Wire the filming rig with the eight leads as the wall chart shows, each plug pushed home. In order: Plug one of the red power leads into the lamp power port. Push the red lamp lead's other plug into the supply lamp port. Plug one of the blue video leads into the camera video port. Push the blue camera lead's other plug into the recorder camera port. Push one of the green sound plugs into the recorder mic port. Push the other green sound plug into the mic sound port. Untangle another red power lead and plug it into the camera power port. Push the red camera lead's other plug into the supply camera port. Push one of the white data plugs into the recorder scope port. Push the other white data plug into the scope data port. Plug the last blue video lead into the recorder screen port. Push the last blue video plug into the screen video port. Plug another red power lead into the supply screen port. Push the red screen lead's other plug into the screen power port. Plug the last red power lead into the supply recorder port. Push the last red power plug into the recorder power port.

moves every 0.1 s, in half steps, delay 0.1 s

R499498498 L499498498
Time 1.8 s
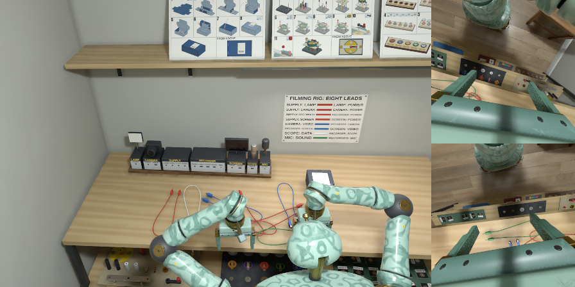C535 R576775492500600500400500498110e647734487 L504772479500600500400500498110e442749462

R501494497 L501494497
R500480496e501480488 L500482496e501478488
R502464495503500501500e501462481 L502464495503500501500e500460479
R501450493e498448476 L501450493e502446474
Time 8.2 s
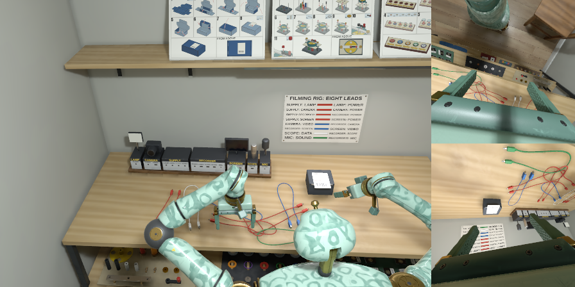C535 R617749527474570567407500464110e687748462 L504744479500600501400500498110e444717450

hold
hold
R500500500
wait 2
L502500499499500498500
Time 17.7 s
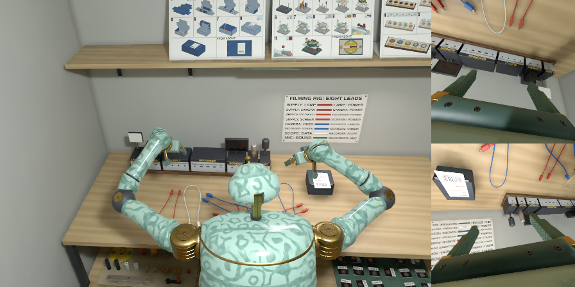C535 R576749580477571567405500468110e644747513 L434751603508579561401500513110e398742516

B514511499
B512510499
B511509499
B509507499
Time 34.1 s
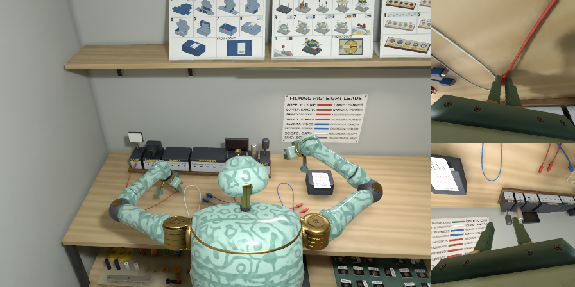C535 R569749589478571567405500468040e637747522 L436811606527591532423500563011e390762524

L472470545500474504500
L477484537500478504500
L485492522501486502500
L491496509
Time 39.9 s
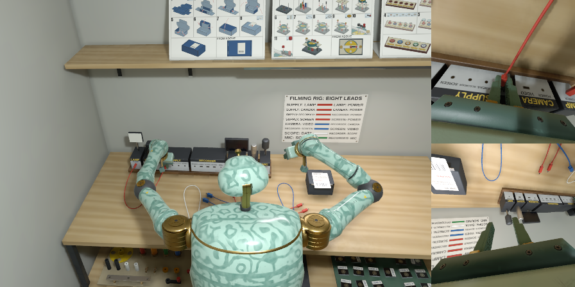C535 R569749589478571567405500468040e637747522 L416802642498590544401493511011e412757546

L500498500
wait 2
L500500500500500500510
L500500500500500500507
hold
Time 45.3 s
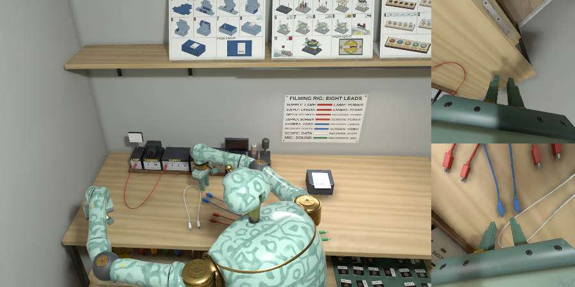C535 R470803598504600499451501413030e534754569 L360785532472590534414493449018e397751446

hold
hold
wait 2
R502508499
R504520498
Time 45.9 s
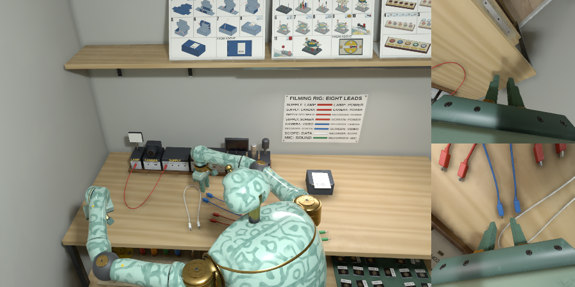C535 R470804597503600500451501413030e535755569 L360785532472590534414493449018e397751446

R508536498499500498500
R508544498
R505538497
R504524498
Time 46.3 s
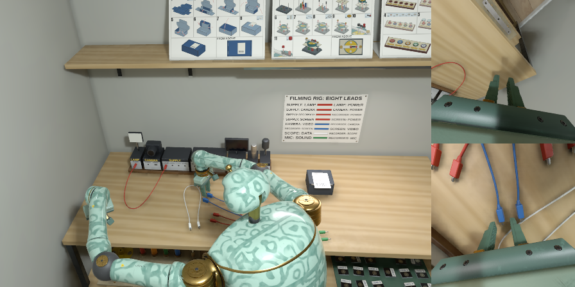C535 R471812597504600499451501413030e535759569 L360785532472590534414493449018e397751446

hold
hold
hold
R500498500500502500470
hold
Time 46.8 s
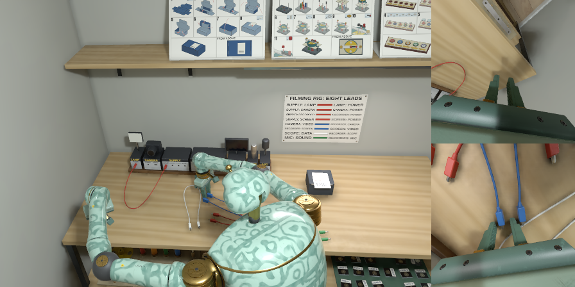C535 R471814597504600499451501413030e536761569 L360785532472590534414493449018e397751446

hold
hold
hold
hold
R505484497 L520500503497494495532
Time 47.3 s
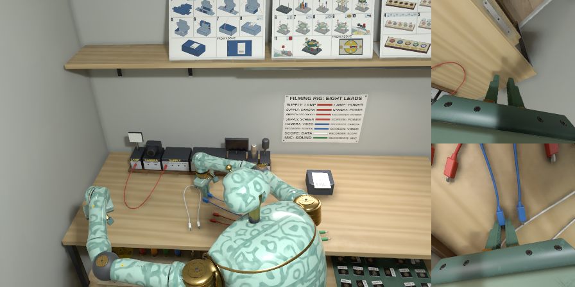C535 R471814597504600499450501413011e536761569 L360785532472590534414493449018e397751446

R515466494501500502500 L544502510493484488500
R550448482498500505500 L578502522489474479500
R587444467495500507500 L604504528487466471500
R616456458492500506500 L604504528488466470500
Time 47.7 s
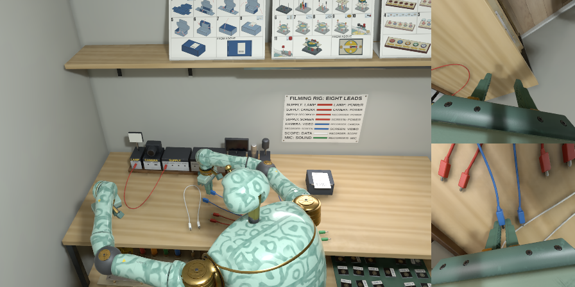C535 R478806595501600500450500413011e543759573 L371786535479594525422499437050e398749451

R627472453491500505500 L587504523490472473500
R627480450492502506500 L572502520492476477500
R626478448493502508500 L567502519495478478500
R617456451500504513500 L564500518497480481500
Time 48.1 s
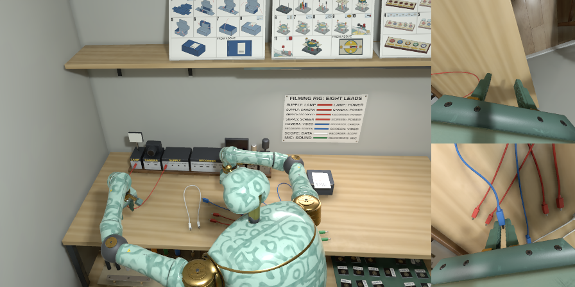C535 R503800585495600497449495414011e574757578 L389787540492598516438508422050e402746460

R603432456508506519500 L560500518497482481500
R586406461514508522500 L556500515499484482500
R571388467519508526500 L550502514500486484500
R553376472523508526500 L546502514500488484500
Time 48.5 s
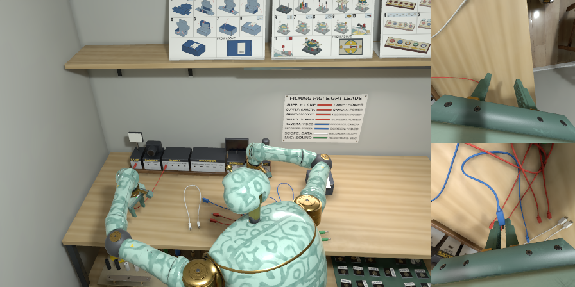C535 R524784577480598506447494416011e602751573 L401787544503599515450514415050e404745465

R542372477526508527500 L543500513500488487500
R533366482529508528500 L538500511501490488500
R527362483531508529500 L535500511501490488500
R521358484533508528500 L533500512501490488500
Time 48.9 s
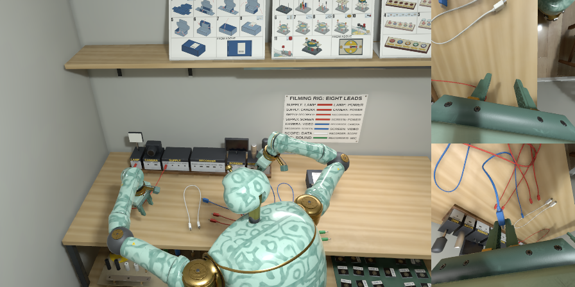C535 R533757573462589526442500418011e617743564 L410787547511598515459518411050e405745468

R518356486535506527500 L531500511502492490500
R514354488535504527500 L530498509502492492500
R512354489535504527500 L529498507502492492500
R511350487537504526500 L530500509502492490500
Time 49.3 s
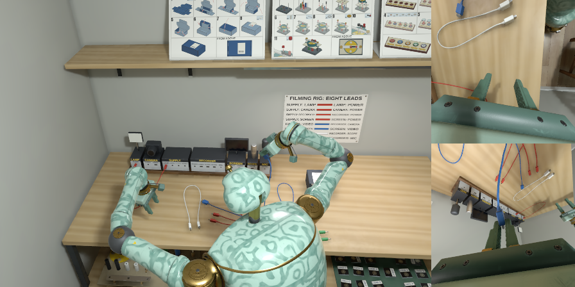C535 R537727570448571548438508422011e619736562 L416787549517597517466522408050e406745469

R511348487537504526500 L531500511502492490500
R512348484537502528500 L532500510502492490500
R512348484537500530500 L533498512502492490500
R514348484537500530500 L536498512503490489500
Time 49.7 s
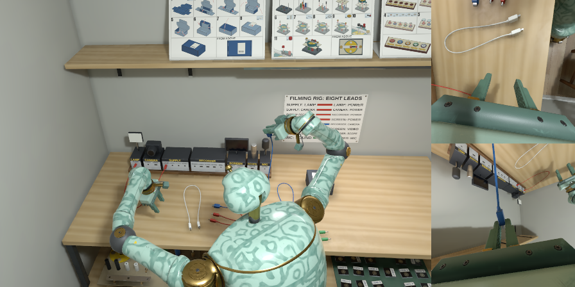C535 R539697567438545564435515426011e614725562 L423788552522596519473525407050e407746470

R514348484537500530500e459454504 L539498513505488488500
R513346482538498532500e449456507 L544500515504488486500
R513350482535498536500e446462509 L551500518505488484500
R517362484531498538500e446468509 L557500522507486483500
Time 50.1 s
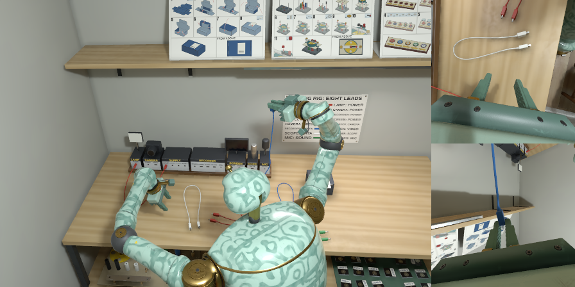C535 R542665563431514571432519429011e606716562 L431788555529593524484529406050e407747471

R515380485527496538500e448476510 L559498521508486485500
R512416489517496532500e460488510 L548498517507488487500
R508450494511498524500 L536500512505490488500
R504476498505500513500 L519500506
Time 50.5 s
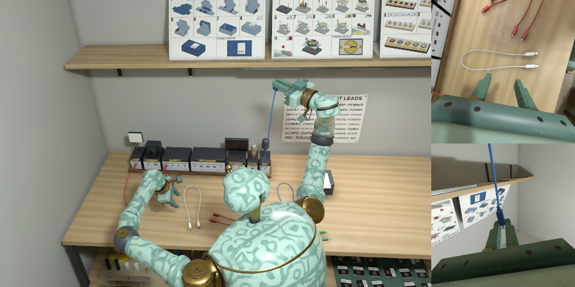C535 R545644560429486569430512430011e596710563 L442788559536588531496535406050e408750473

L505498502
hold
hold
hold
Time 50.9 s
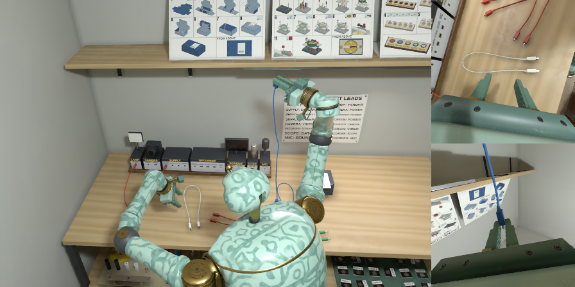C535 R545642560430483569429511430011e595710564 L444788560537587532498536407050e409751473

hold
hold
hold
hold
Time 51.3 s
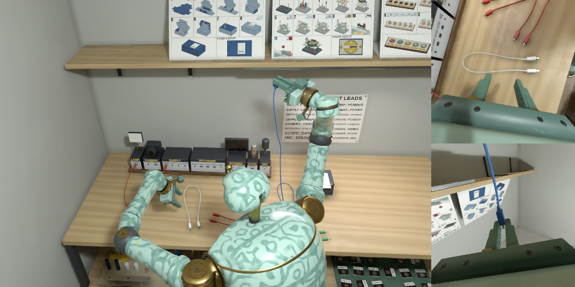C535 R545642561430483569429511430011e595710564 L444788560537587532498536407050e409751473

hold
hold
L502498499
hold
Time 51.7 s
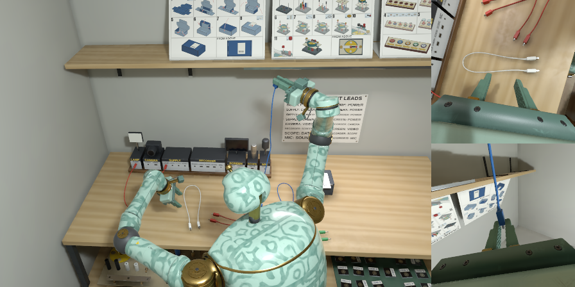C535 R545642561430483569429511430011e595710564 L444788560537587532498535407050e409751473

hold
hold
hold
hold
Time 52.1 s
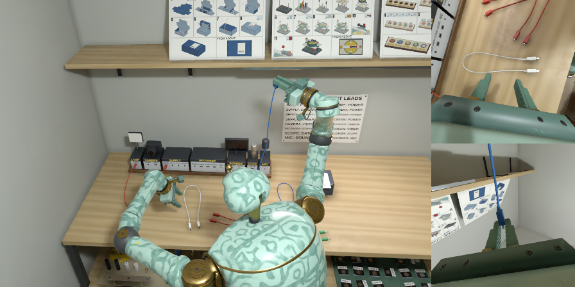C535 R545642561430483569429511430011e595710564 L444788560537587532498535407050e409751473

hold
hold
hold
hold
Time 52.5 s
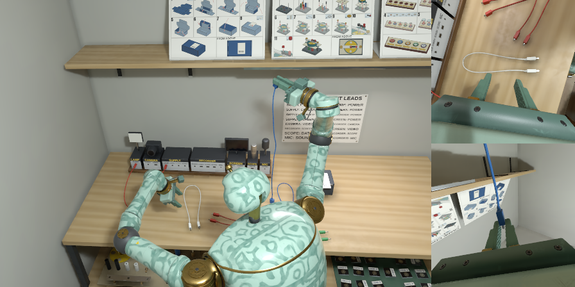C535 R545642561430483569429511430011e595710564 L444788560537587532498535407050e409751473

hold
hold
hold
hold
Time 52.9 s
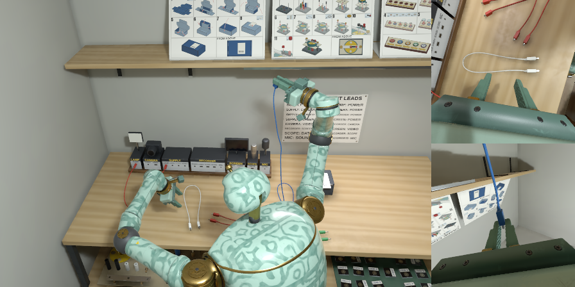C535 R545642561430483569429511430011e595710564 L444788560537587532498535407050e409751473

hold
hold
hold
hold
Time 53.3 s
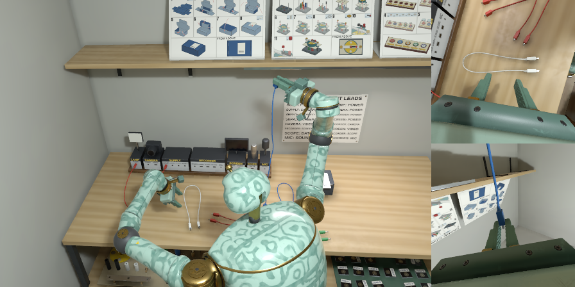C535 R545642561430483569429511430011e595710564 L444788560537587532498535407050e409751473

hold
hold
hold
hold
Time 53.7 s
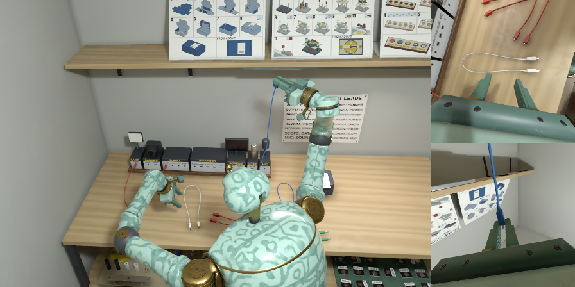C535 R545642561430483569429511430011e595710564 L444788560537587532498535407050e409751473

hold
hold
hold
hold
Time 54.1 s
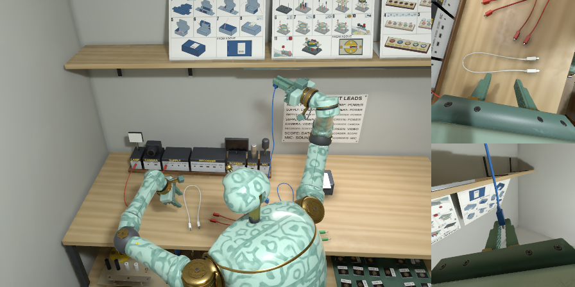C535 R545642561430483569429511430011e595710564 L444788560537587532498535407050e409751473

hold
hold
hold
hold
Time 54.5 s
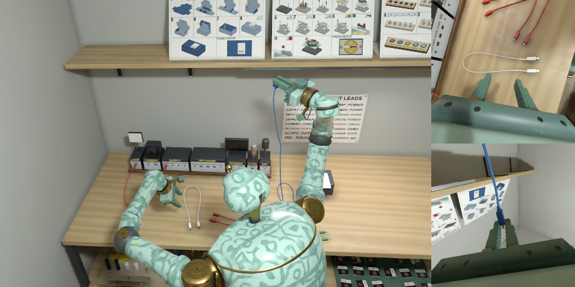C535 R545642561430483569429511430011e595710564 L444788560537587532498535407050e409751473

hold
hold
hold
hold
